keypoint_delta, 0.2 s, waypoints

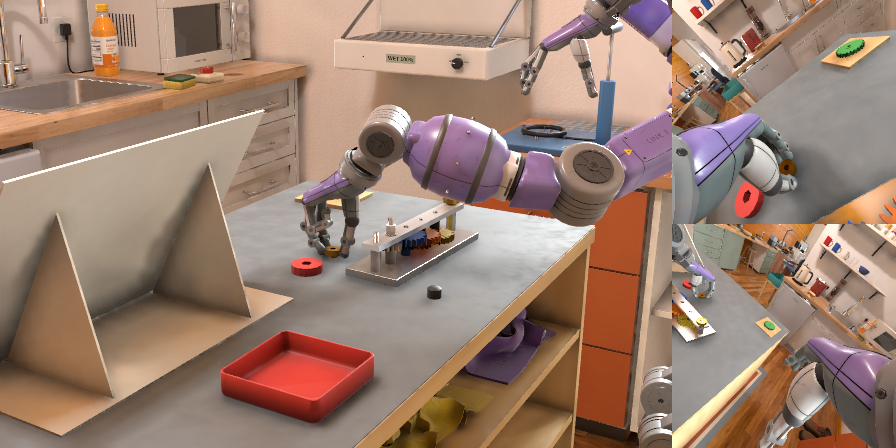R 402 274 1619, 0 100 0, -94 0 34, 96, tips 15 -12 123, 21 106 124, 4 106 125, -13 107 122. L -8 471 1338, 0 100 0, 83 0 -56, 22, tips 15 -27 125, 24 -64 126, 6 -64 125, -10 -43 56. Base. Camera 489, 0 31 95, 100 1 0

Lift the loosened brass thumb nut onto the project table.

R500500500 L500500500504500498496500503t500502500i500497500m500497500r500500500 B500500500
